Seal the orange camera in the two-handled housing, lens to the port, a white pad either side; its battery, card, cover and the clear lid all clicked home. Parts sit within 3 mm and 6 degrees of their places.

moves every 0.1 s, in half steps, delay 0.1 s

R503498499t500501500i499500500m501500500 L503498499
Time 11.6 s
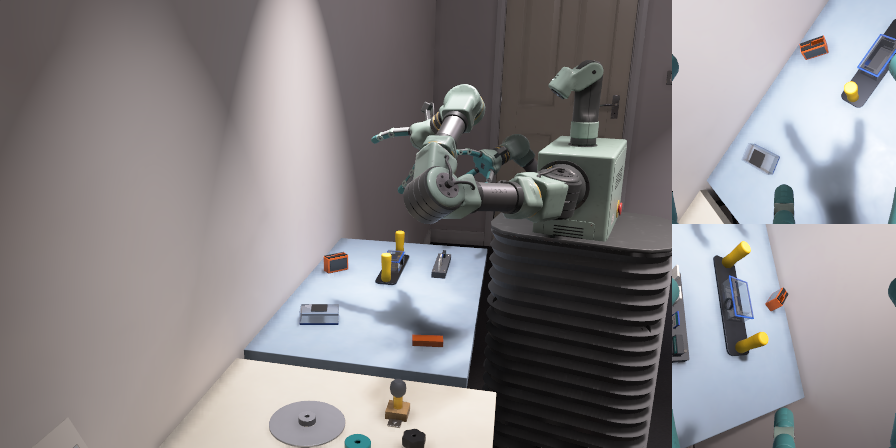C517 R598603726419531450442460571142t500418647i571541647m429541647e695633770 L542572637446563556573502568142t500582647i571459647m429459647e550572550

R503496499t500509500i492496500m508496500
R503492499t500512500i490494500m510494500
Rt500511500i491494500m509494500
R501492498t500507499i491495499m509495499
Rt500506500i491495500m509495500
Rt500505500i491495500m509495500
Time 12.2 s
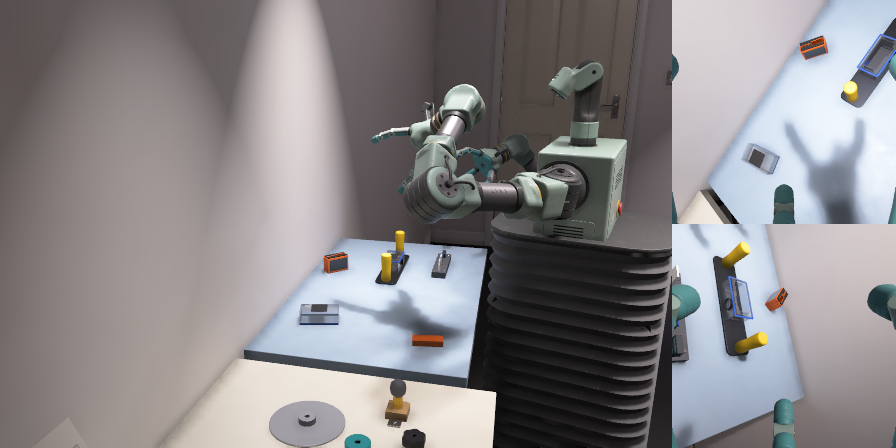C517 R598602726419531450441460571119t500432647i558534647m442534647e694632770 L542572638446563556573502568142t500582647i571459647m429459647e550572550

Rt500506500i490494500m510494500
Rt500507500i490494500m510494500
Rt500508500i490494500m510494500
Rt500508500i490494500m510494500
Rt500508500i490494500m510494500
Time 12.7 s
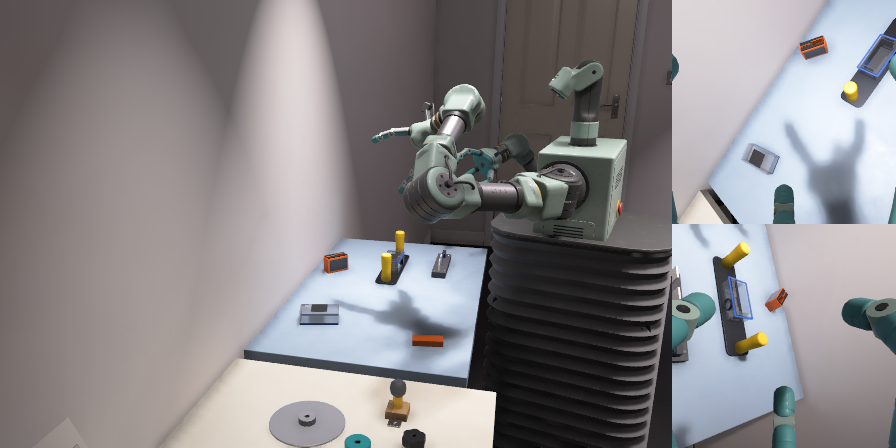C517 R598602726419531450441460571089t500442647i543525647m457525647e694632771 L542572638446563556573502568142t500582647i571459647m429459647e550572550

R504496498t500508500i490494500m510494500
Rt500509500i489494500m511494500
Rt500512500i489494500m511494500
Rt500512500i489494500m511494500
R503496499t500512500i489493500m511493500
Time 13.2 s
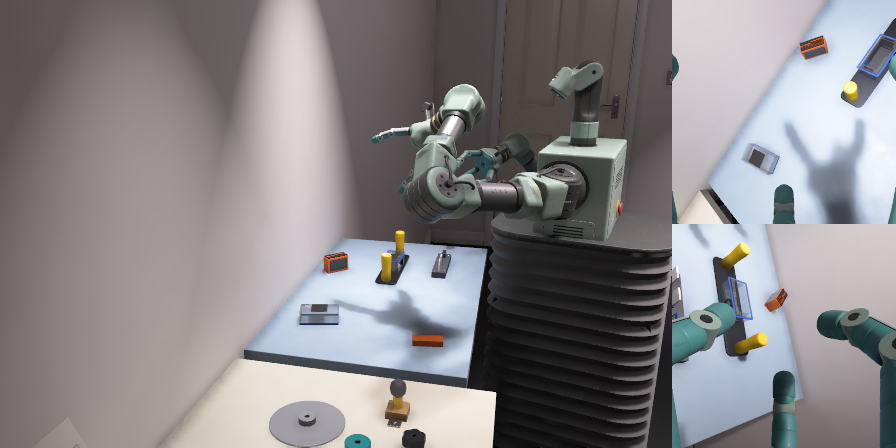C517 R598602726419531450442460571056t500457647i528516647m472516647e694632771 L542572638446563556573502568142t500582647i571459647m429459647e550572550

Rt500512500i495497500m505497500
Rt500513500i495497500m505497500
Rt500513500
Rt500505498i490494496m510494496 B499501503
Rt500515492i478487486m522487486 B498502512
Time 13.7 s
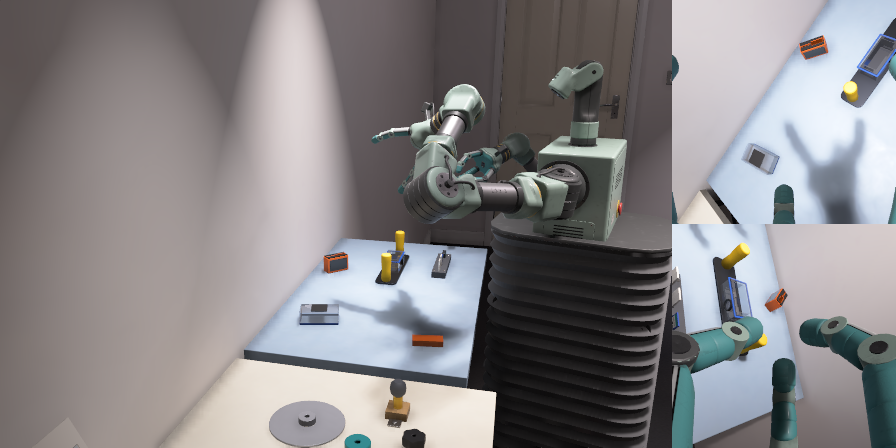C517 R598602726419531450441460571027t500477647i518510647m482510647e694632771 L542572638446563556573502568142t500582647i571459647m429459647e550572550

Rt500502500i501501500m499501500 B496504524
Ri508505504m492505504 B493507538
B491510549
B489511560
B487512568
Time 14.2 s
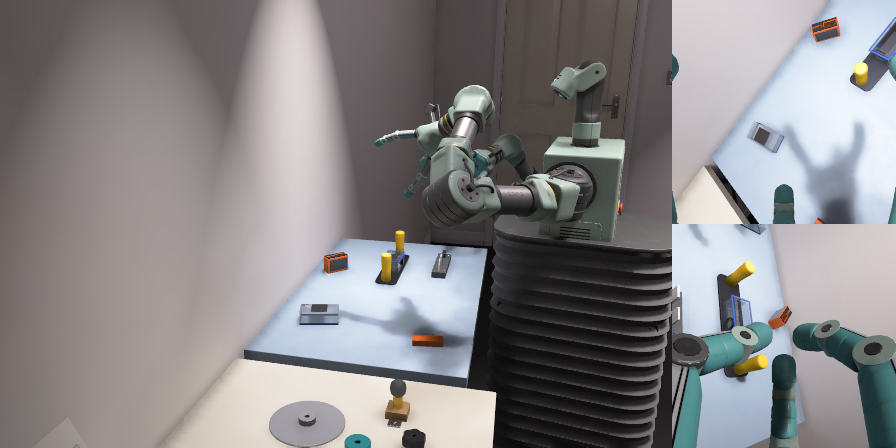C517 R591602717424531443435460565019t500482646i515509646m485509646e683632770 L544572624441563550566502575142t500582647i571459647m429459647e560571537

B486513576
B485515581
B484515584
L501498498 B484515585
B484515584
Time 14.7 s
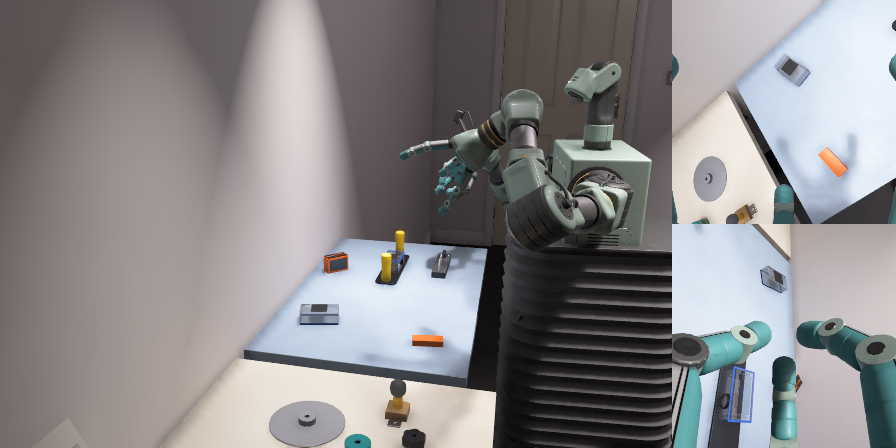C517 R577602687441531425420460546021t500481646i516509646m484509646e652632762 L556572584430563534545502589142t500582647i571459647m429459647e594572505

B485515582
B485514576
B487512569
B489511560
B491509551
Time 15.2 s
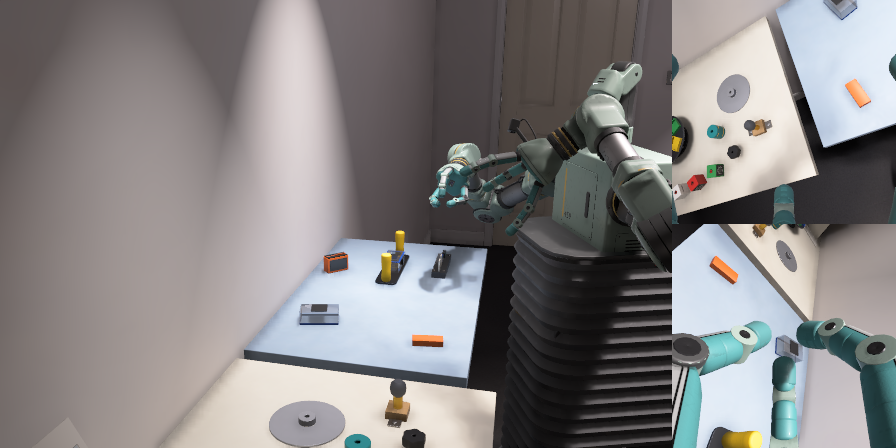C517 R572602652464531412411460523021t500481646i516509646m484509646e624632745 L580572548424563514519502598142t500582647i571459647m429459647e638572482

B493507539
B495505527
B498503514
hold
hold
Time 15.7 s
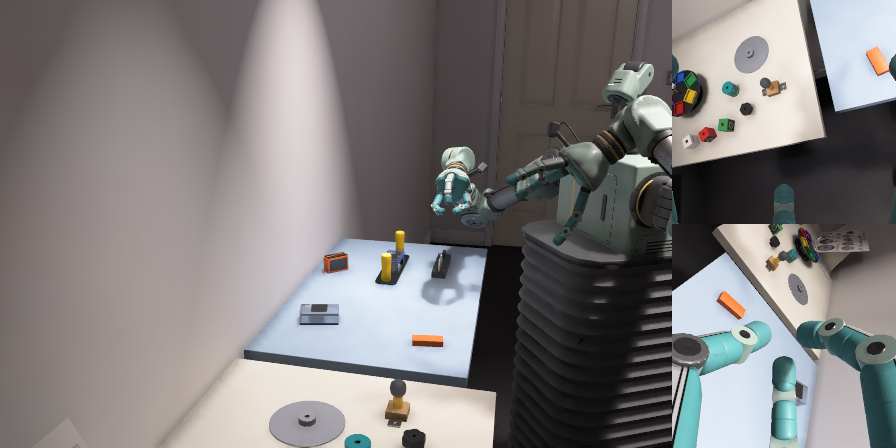C517 R573602636475531408409460511021t500481646i516509646m484509646e612632735 L593572534423563504506502600142t500582647i571459647m429459647e659572476

hold
hold
hold
hold
hold
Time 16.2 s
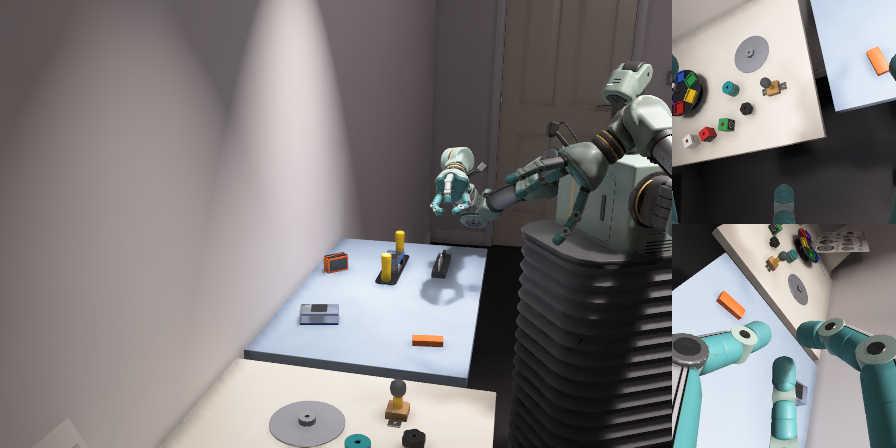C517 R573602637475531408409460511021t500481646i516509646m484509646e612632735 L593572534423563504506502600142t500582647i571459647m429459647e659572476

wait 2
R503498499
R505500496503498499500
R507504493507496497500
R508510488512494496500
R509516487516492494500
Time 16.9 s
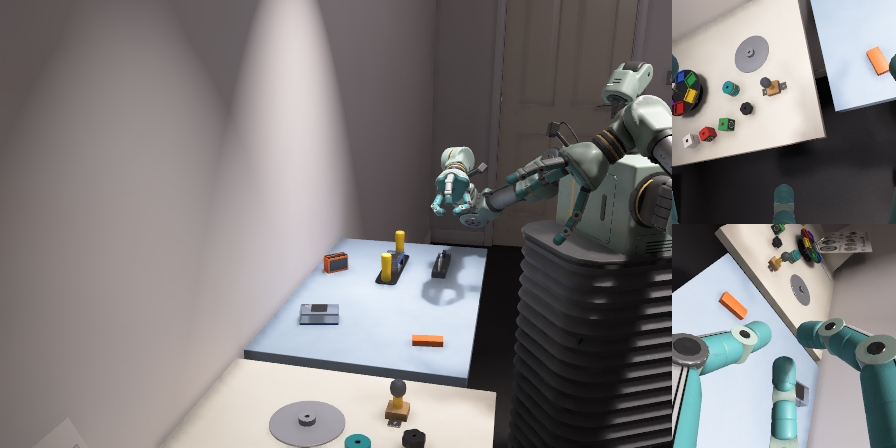C517 R573602636476532408409461510021t500481646i516509646m484509646e612631735 L593572534423563504506502600142t500582647i571459647m429459647e659572476

R510520485520492494500
R510526485526492493500
R512530486530492494500
R511534491534492491500
R510538499540494490500e454436501
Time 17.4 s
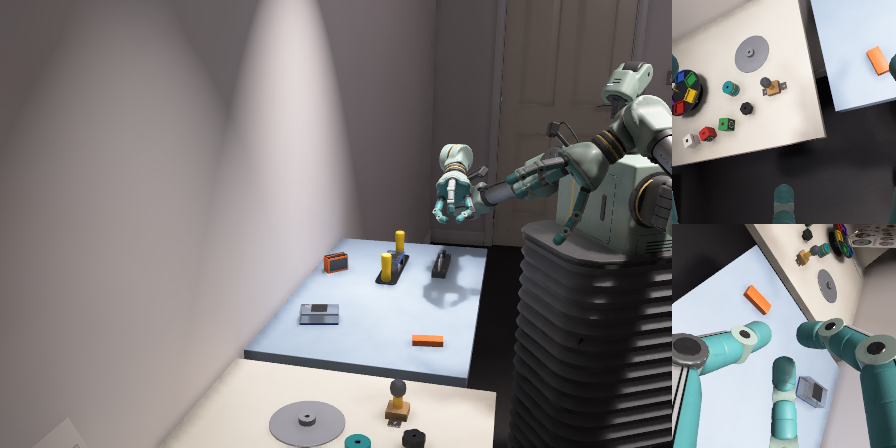C517 R575607633483546413407464499021t500481646i516509646m484509646e606625735 L593572534423563504506502600142t500582647i571459647m429459647e659572476

R509542508544496488500e457426503
R507544519547500488500e461418508
R503546531549504487500e467416507
R500546543551508488500e473416508
R497542555553512489500e479414510
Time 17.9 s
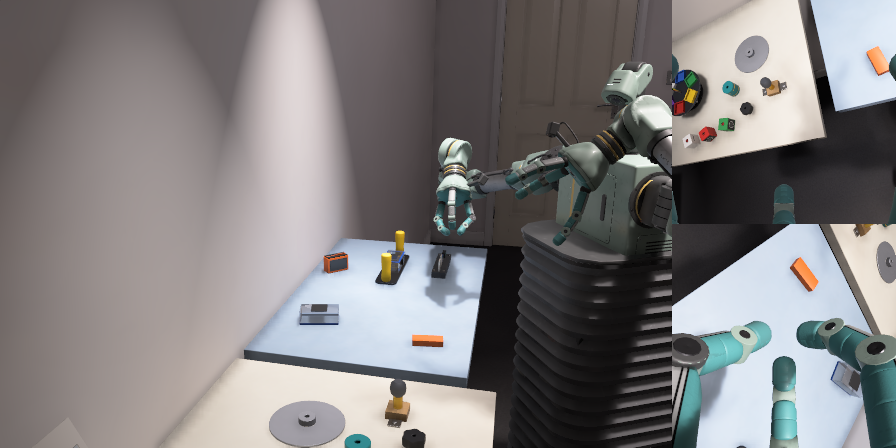C517 R576616636488570429404473489021t500481646i516509646m484509646e598612736 L593572534423563504506502600142t500582647i571459647m429459647e659572476

R495540566553516489500e485414509
R493536577553520489500e493416514
R492532585551524488500e501420517
R493526591548528489500e506426516
R498520594545530489500e512430518
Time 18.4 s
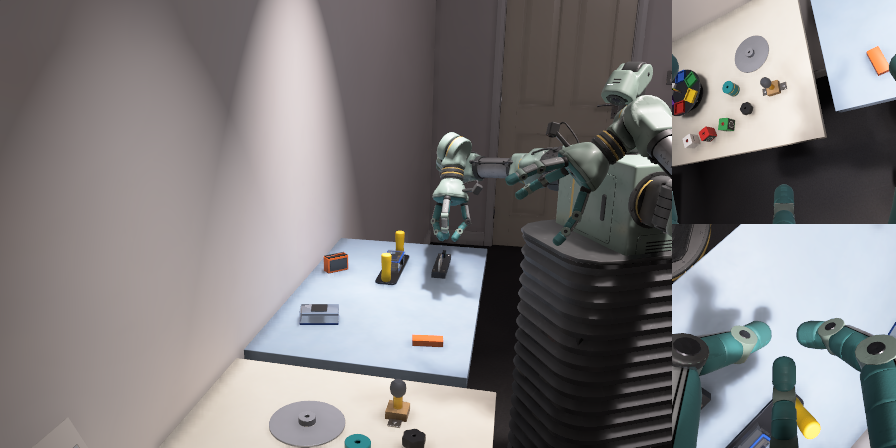C517 R575624649488590457402484493021t500481646i516509646m484509646e596597738 L593572534423563504506502600142t500582647i571459647m429459647e659572476

R499516595541532489500e518438519
R503512593538532489500e518446519
R504508589534532489500e522454517 Le497502501
R507506584531530489500e522462517
R508504575527528492500e522466517
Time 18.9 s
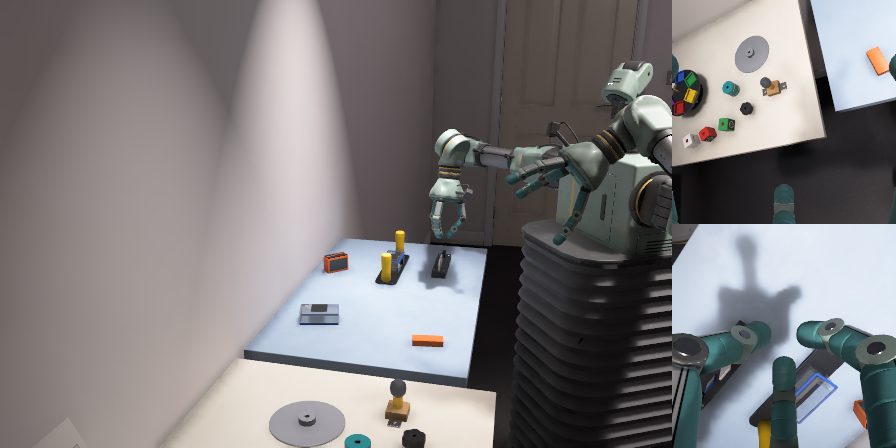C517 R575628667490598483401491509021t500481646i516509646m484509646e600585742 L593572534423563504506502600142t500582647i571459647m429459647e659571476

R509502566523526491500e518474512
R511502555519522493500e517480511
R511500545515518495500e515484510
R510500535512514496500e510490507
R508498524e508490506
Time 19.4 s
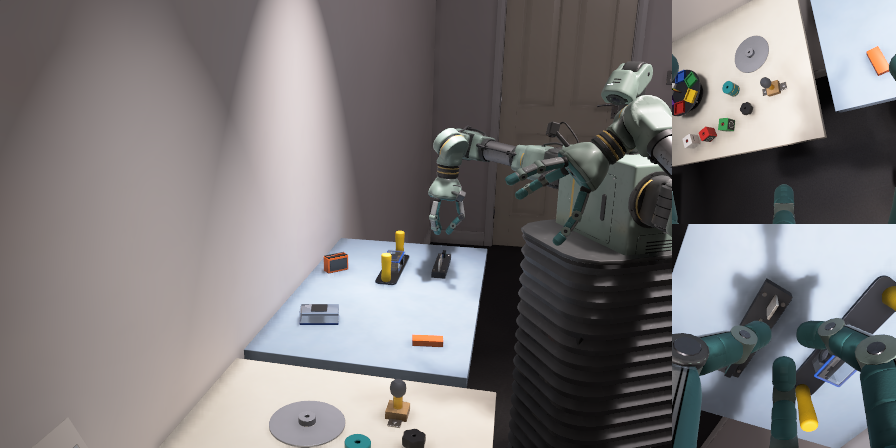C517 R576629679493600498403494523021t500481646i516509646m484509646e604580745 L593572534423563504506502600142t500582647i571459647m429459647e659572476

R505498515504506498500
hold
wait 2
R503498499
hold
hold
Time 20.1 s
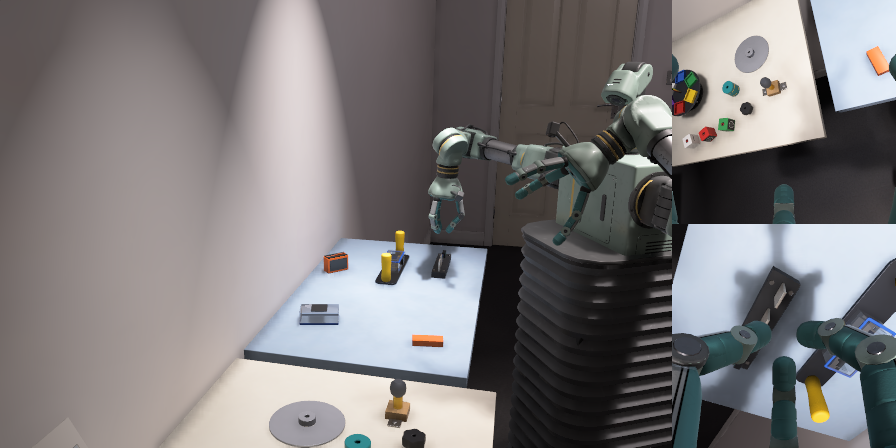C517 R577629681494600501404494526021t500481646i516509646m484509646e605579746 L593572534423563504506502600142t500582647i571459647m429459647e659572476

R502514501501500498500
R499536504
R496568507501500496500
R492598509500500493500
R493608510498502492500
R493604510498502492500
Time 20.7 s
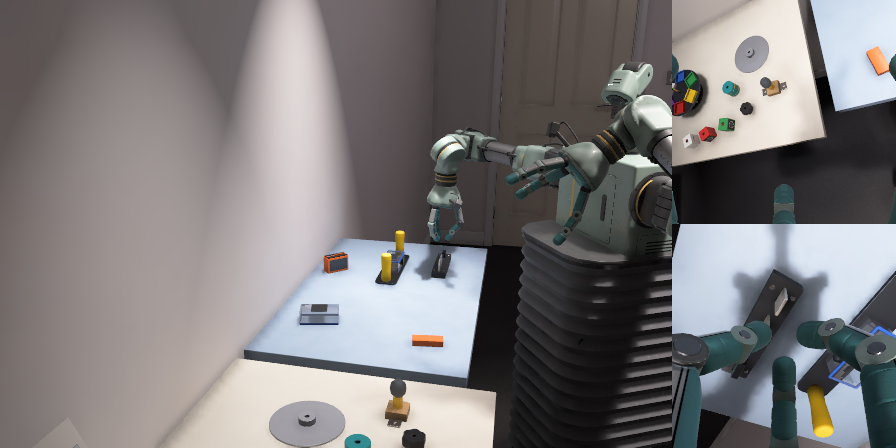C517 R576637682496600501404496526021t500481646i516509646m484509646e605581746 L593572534423563504506502600142t500582647i571459647m429459647e659572476

R497584508
R499564504
R502542501
hold
hold
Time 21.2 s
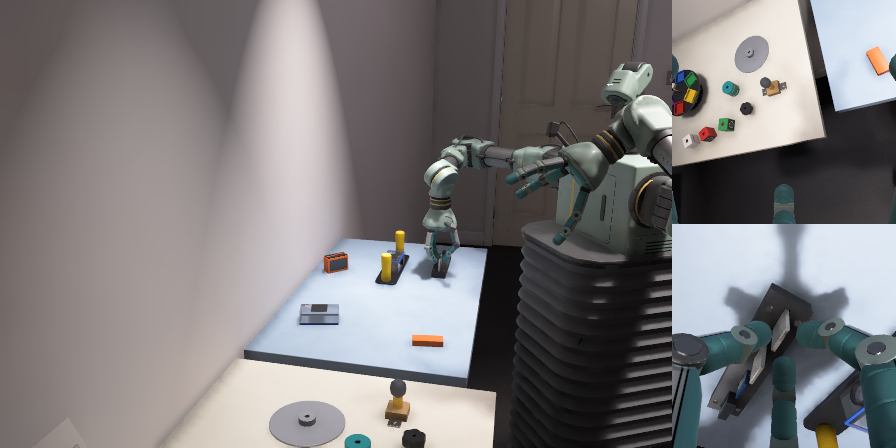C517 R575653683500600500404500527021t500481646i516509646m484509646e605587746 L593572534423563504506502600142t500582647i571459647m429459647e659572476

hold
R502498501
hold
Rt500501500i499499500m501499500
Rt500505500i496498500m504498500
hold
Rt500505500i496498500m504498500
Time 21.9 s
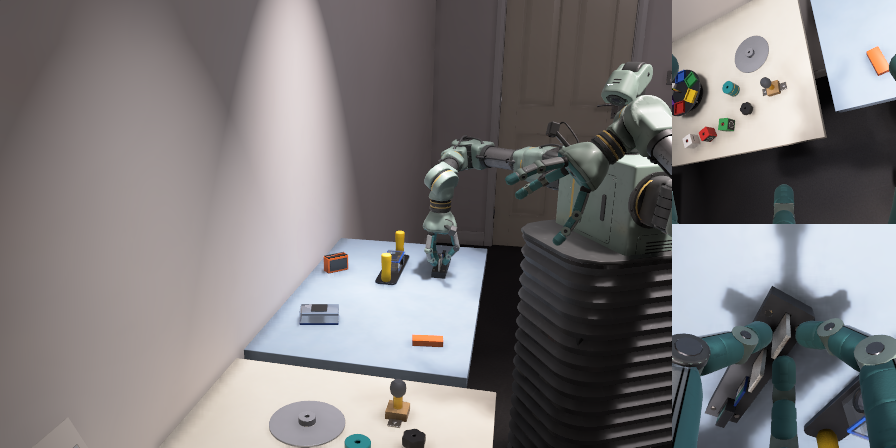C517 R575654683500600500404500527019t500483646i515509647m485509647e605587746 L593572534423563504506502600142t500582647i571459647m429459647e659572476

Rt500505500i496497500m504497500
Rt500505500i496497500m504497500
Rt500505500i496497500m504497500
Rt500501499i499499499m501499499
Rt500504498i495497497m505497497
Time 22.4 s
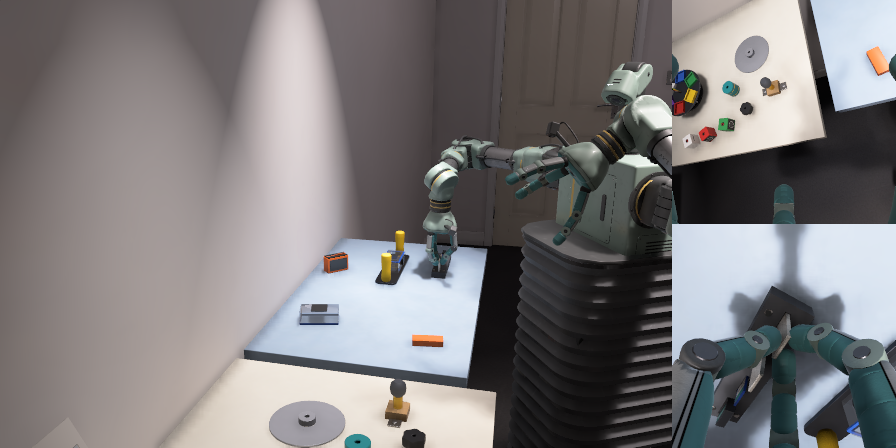C517 R575654683500600500404500527007t500489647i510506647m490506647e605587746 L593572534423563504506502600142t500582647i571459647m429459647e659572476

Rt500505497i494497496m506496496
hold
Ri497497498m503497498
R503496499i498496499
R503480499i497497498m504497498
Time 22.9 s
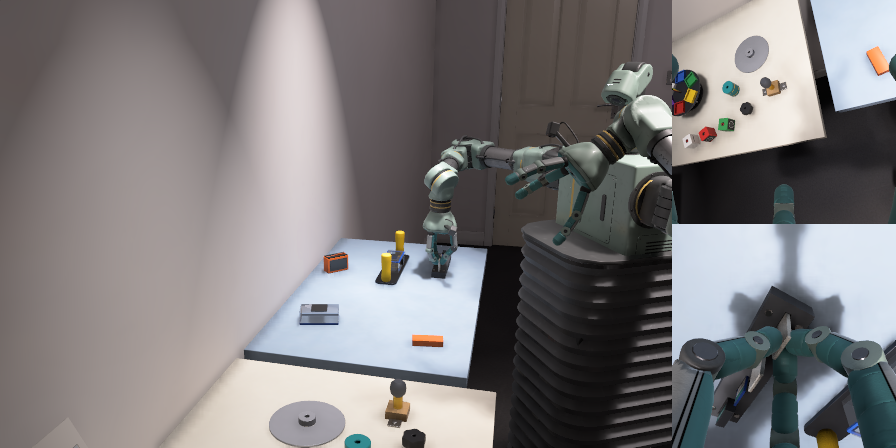C517 R575654683500600500404500527003t500490646i507506645m492506646e605587746 L593572534423563504506502600142t500582647i571459647m429459647e659572476

R501460498
R496446499500508500500
R487446501502520501500
R476454503501532503500
R466462504500544507500
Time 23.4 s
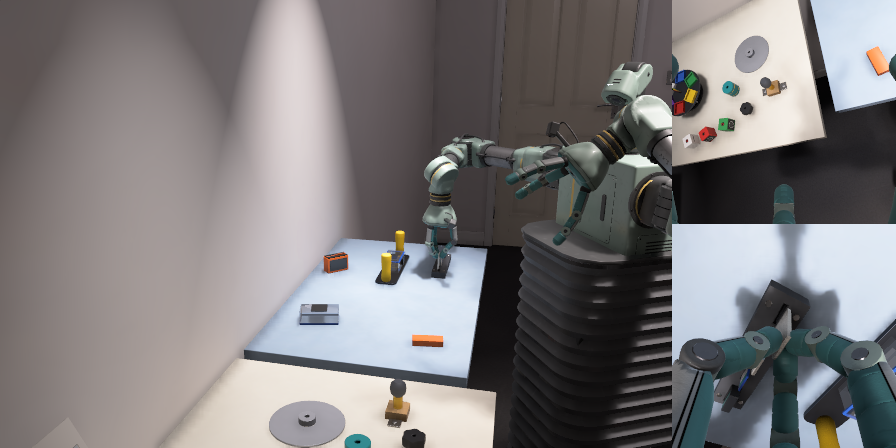C517 R575648683500600500405500530003t500490646i507506645m493506646e605585746 L593572534423563504506502600142t500582647i571459647m429459647e659572476

R461470505500548514500
R458474506500550519500
R458478506501548524500
R459480504500548529500
R462484504498546532500
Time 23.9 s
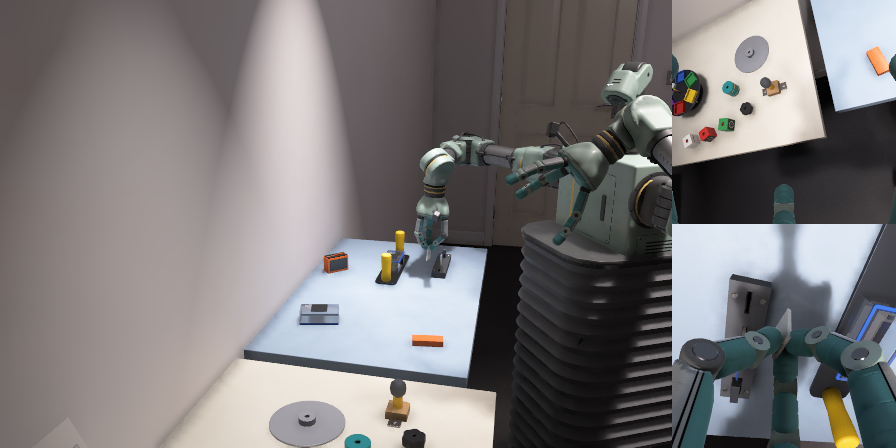C517 R567643684492600502417493556003t500490646i507506645m493506646e604584746 L593572534423563504506502600142t500582647i571459647m429459647e659572476

R465486503497544537500
R466486504495542537500
R466486504493542536500
R466486504489544531500
R463486505486546524500
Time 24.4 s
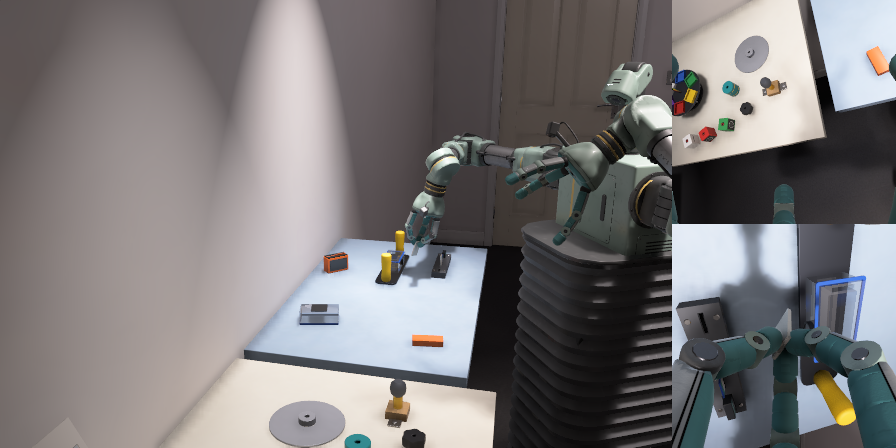C517 R559640685472596505440478577003t500490646i507506645m493506646e605585746 L593572534423563504506502600142t500582647i571459647m429459647e659572476

R462486504484548513500
R461486505482548502500
R462486504481548490500
R463486505480546482500
R466488504480546475500m503496498
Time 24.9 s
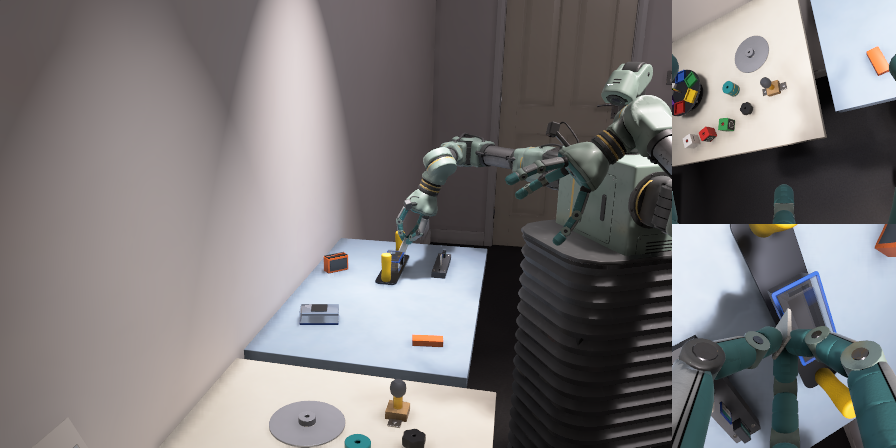C517 R552638686466594506467482593003t500490646i507506645m493506646e604585745 L593572534423563504506502600142t500582647i571459647m429459647e659572476

R467488502482544473500
R469490503484544470500
R470490502484544470500e461492472
R472492503487546470500
R473494501487546472500
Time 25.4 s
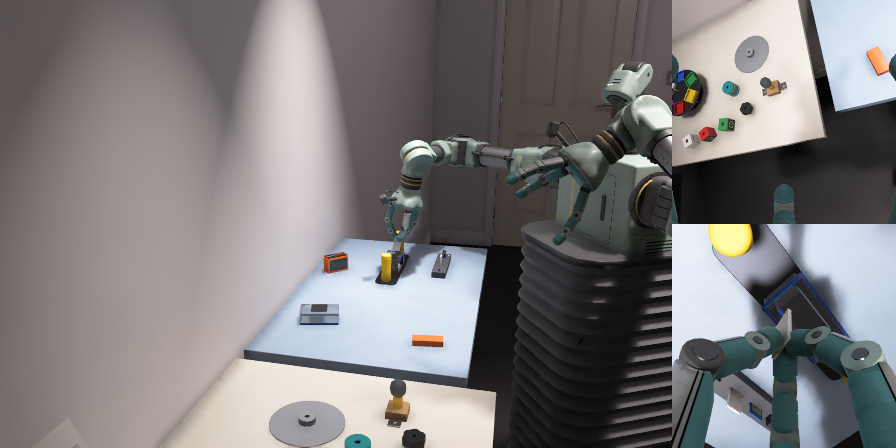C517 R546637687483599502494497600003t500490646i507506645m493505646e598585741 L593572534423563504506502600142t500582647i571459647m429459647e659572476

R474498502491546477500
R480506501495544482500
R487516501498534489500
R493524500499522494500
R497524501
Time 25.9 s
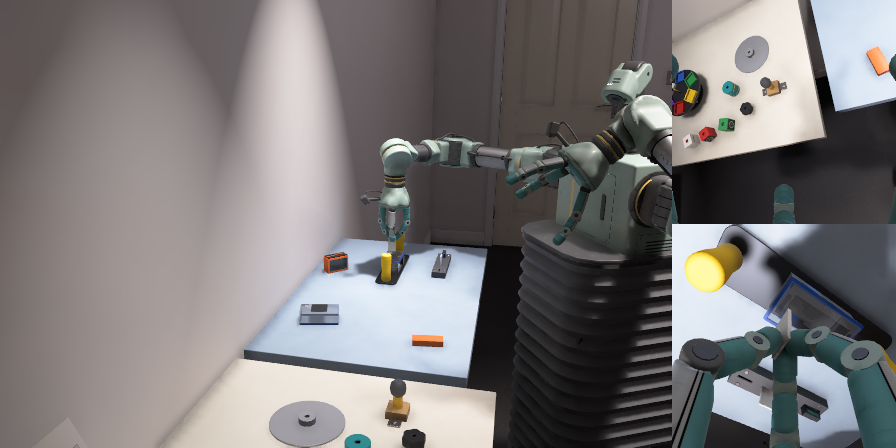C517 R542637687498600499522502598003t500490646i507506645m493505646e593585737 L593572534423563504506502600142t500582647i571459647m429459647e659572476

hold
R502508501500502500500
hold
hold
hold
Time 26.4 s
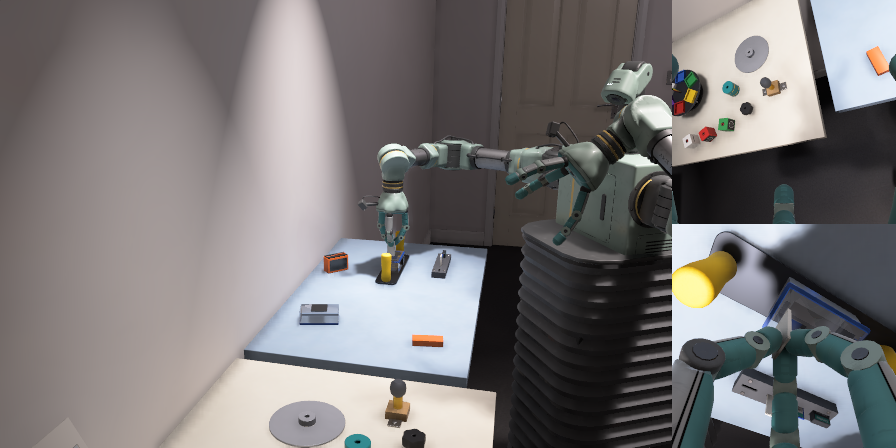C517 R541641687499600498527502596003t500490646i507506645m493505646e593586737 L593572534423563504506502600142t500582647i571459647m429459647e659572476

hold
R501500498497498501500
R501502498496496502500
R501506498
R503510499
R503512499
R503514499
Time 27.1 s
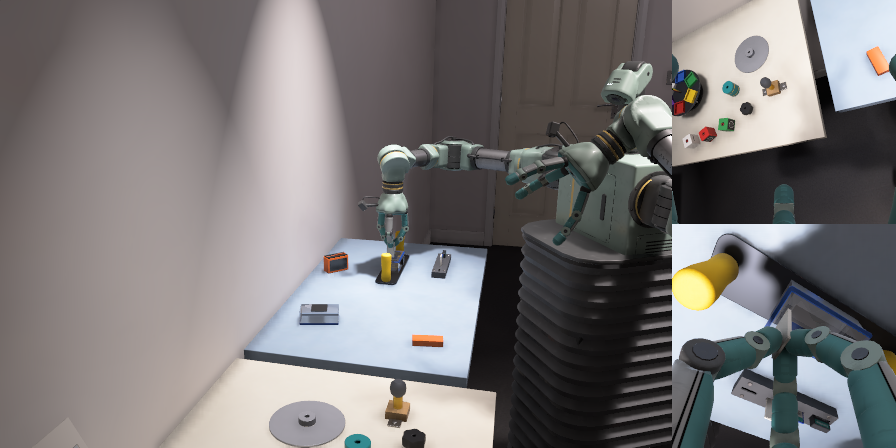C517 R541642687498600497525504597003t500490646i507506645m492505646e593587737 L593572534423563504506502600142t500582647i571459647m429459647e659572476

R503514499
R503514499
R503514499
R502514501
R502514501
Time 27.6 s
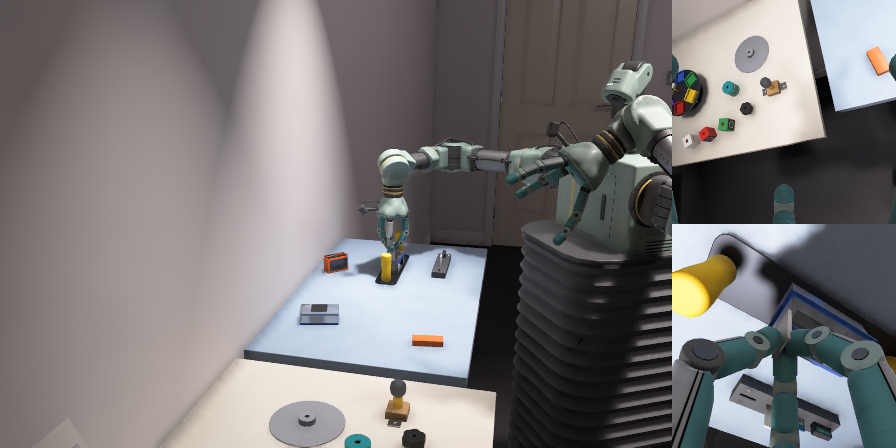C517 R541645687498600497525504597003t500490646i507506645m492505646e593588737 L593572534423563504506502600142t500582647i571459647m429459647e659572476

R502514501
R502514501
R503514499
R503514499
R503514499
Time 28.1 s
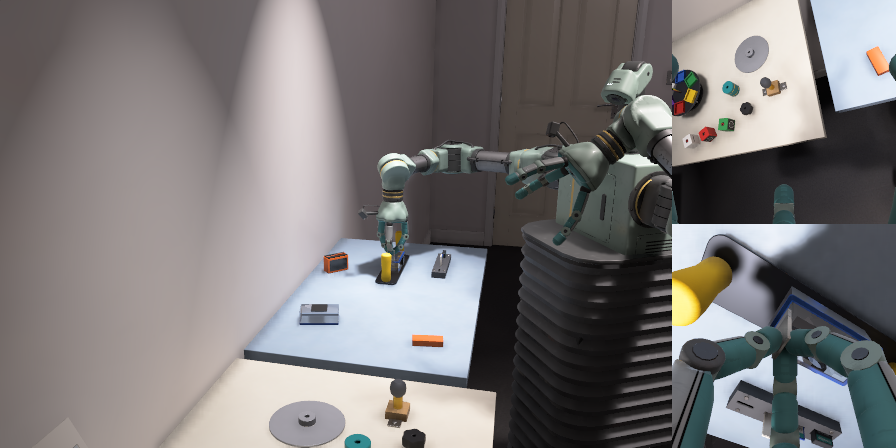C517 R541648687498600497525504597003t500490646i507506645m492505646e593589737 L593572534423563504506502600142t500582647i571459647m429459647e659572476

R503514499
R502512501
hold
hold
hold
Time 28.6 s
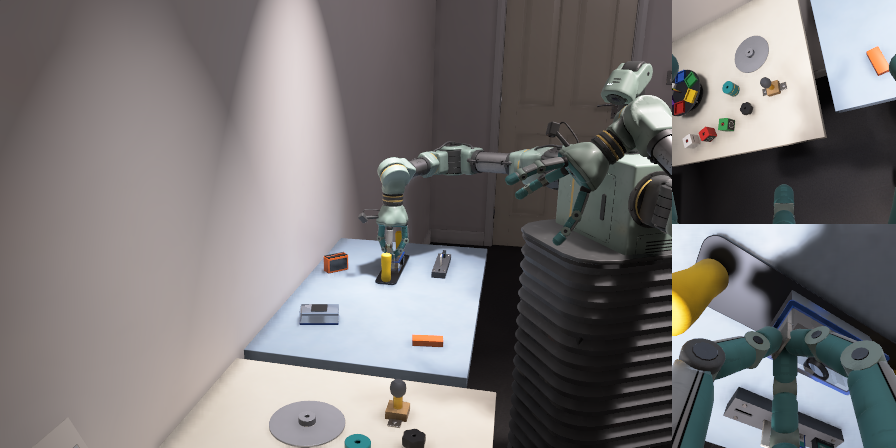C517 R541651687498600497525504597003t500490646i507506645m492505646e594591737 L593572534423563504506502600142t500582647i571459647m429459647e659572476

R503498499
hold
hold
Rt500503499i498498499m502497499
R503496499t500501500i500499500m500499500
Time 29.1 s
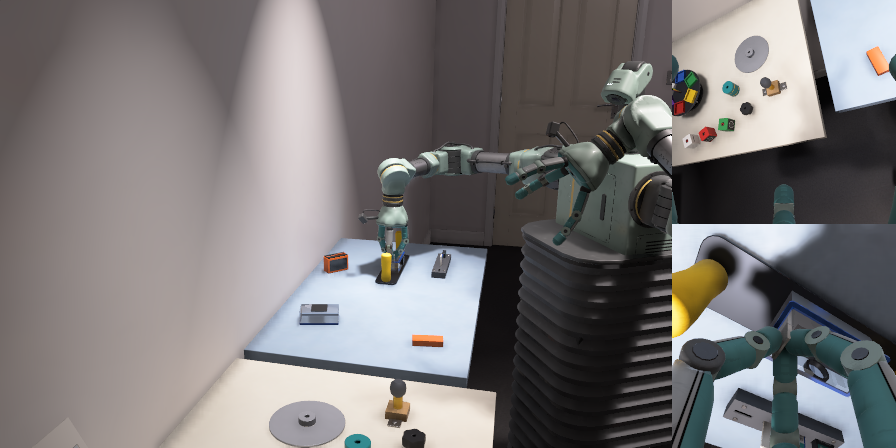C517 R541651687498600497525504597003t500490646i507506645m492505646e594591737 L593572534423563504506502600142t500582647i571459647m429459647e659572476

Rt500499500i501501500m499501500
R503492499t500498500i502501500m498501500
R500476500t500497500i503502500m497502500
R502458501500502500500t500494499i505503500m495503500
R506452502499512502500t500494499i506503500m494503500
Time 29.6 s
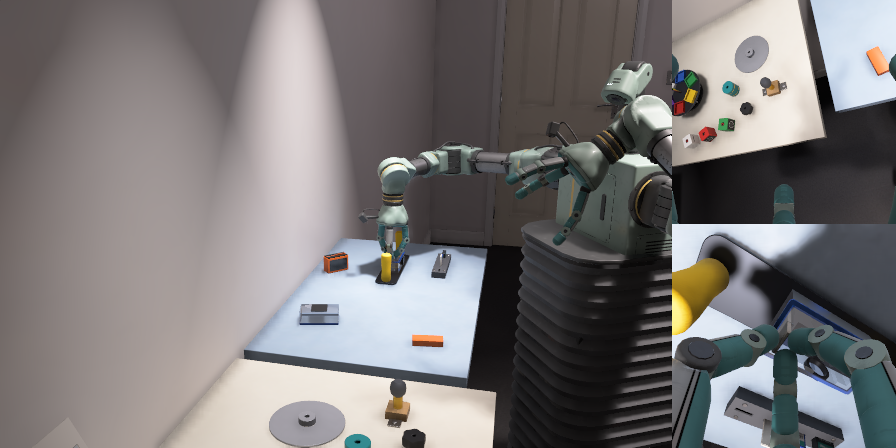C517 R541650687498600497525504597009t500486647i509507646m490507646e594591737 L593572534423563504506502600142t500582647i571459647m429459647e659572476

R511454502499526504500t500496500i506502501
R517466504501536510500m496501500
R522472507502544516500m498500501
R523478508502544523500
R528482509502544526500
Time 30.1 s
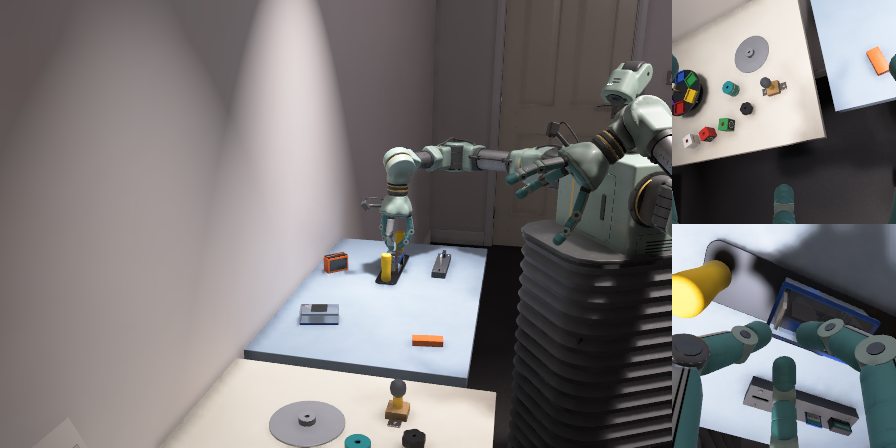C517 R543643687493600498542505591021t500481647i516510646m484509646e595588739 L593572534423563504506502600142t500582647i571459647m429459647e659572476

R529486507502544530500
R532488506502544530500
R532488506499544531500
R533488508497542529500
R536490507496544528500
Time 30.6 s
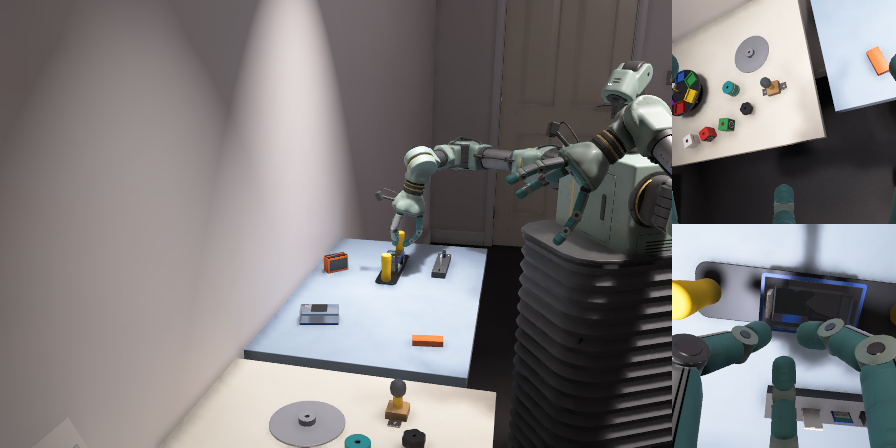C517 R547641689475597503564514576021t500481647i516510646m484509647e602588744 L593572534423563504506502600142t500582647i571459647m429459647e659572476

R539490506493544524500
R541490508490546519500
R543490507488548511500
R545490508484548502500
R545492508484546492500
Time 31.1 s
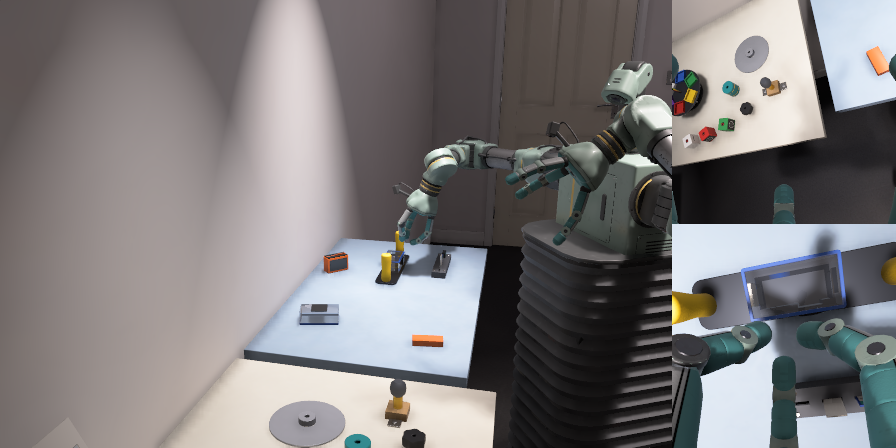C517 R554639690464593508580527554021t500481647i516510646m484509647e608588748 L593572534423563504506502600142t500582647i571459647m429459647e659572476

R543492507483544482500
R542492506482542476500
R542494506483542472500
R543494507484542470500
R546494506485542471500
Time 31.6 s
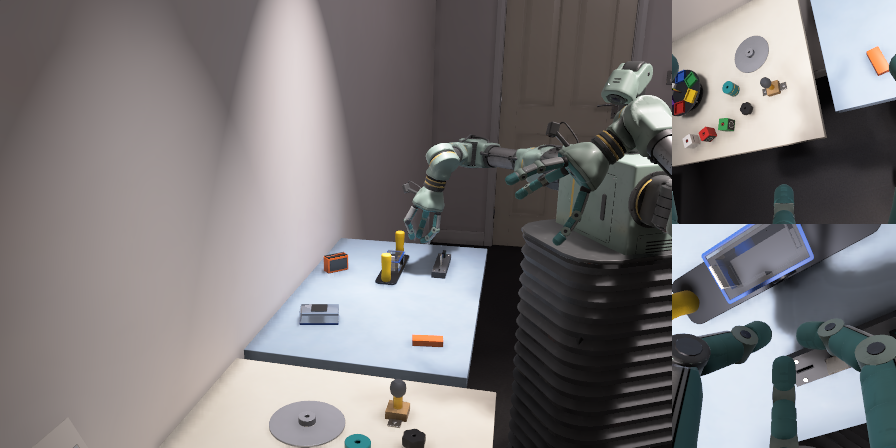C517 R562638691477597506594521526021t500481647i516510646m484509647e610587749 L593572534423563504506502600142t500582647i571459647m429459647e659572476

R549496506489544473500
R553496504489546476500
R557498504492548480500
R560500504493548486500
R561504502494548491500
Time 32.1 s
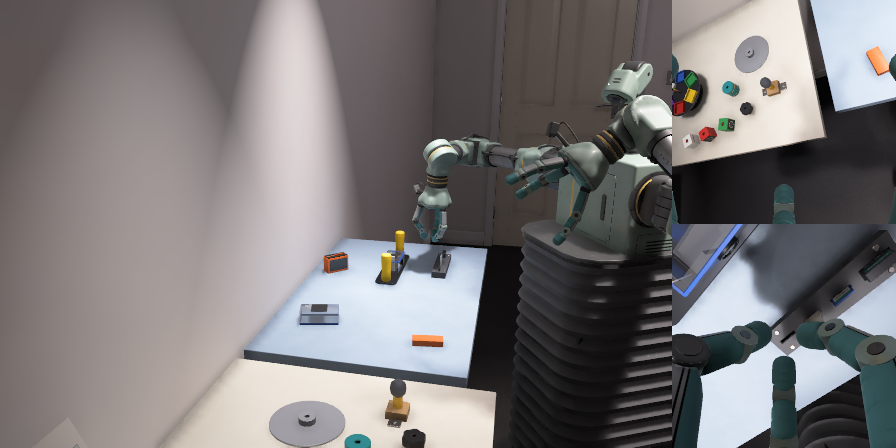C517 R572638692494600502600506497021t500481647i516510646m484509647e612587750 L593572534423563504506502600142t500582647i571459647m429459647e659572476

R549508501496540495500
R538510501497532498500
R522508500498520499500
hold
R506500499
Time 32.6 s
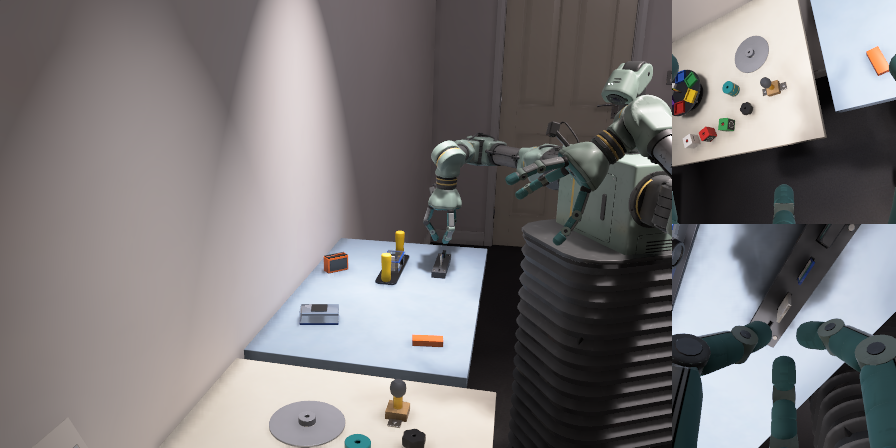C517 R579640692497600501597503475021t500481647i516510646m484509647e616586752 L593572534423563504506502600142t500582647i571459647m429459647e659572476

hold
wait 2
R502518501501500498500
R502540501499500497500
R500562500499502494500
R499570502
